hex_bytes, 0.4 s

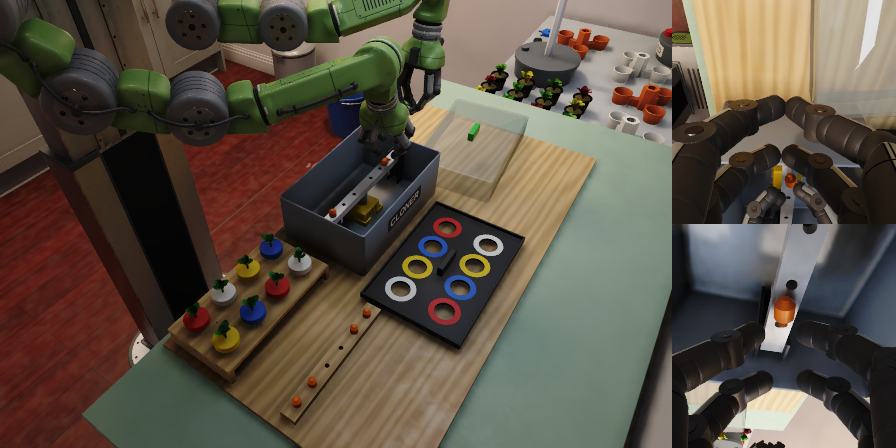R 88 643 874, 13 93 36, -94 0 35, 19, tips 18 -19 145, 18 15 145, -18 16 145, -18 -16 145. L 151 613 979, -12 98 -17, 82 0 -57, 0, tips 18 7 147, 18 -7 147, -18 -10 146, -18 6 147. Base. Camera 774, -2 71 71, 100 3 0

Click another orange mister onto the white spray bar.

8507FF8BE827801868CE18007E080B8008488218008488208007B6820800800800800800800FFF8006CE7318009D669E8009EF6B680063A6AB800800800
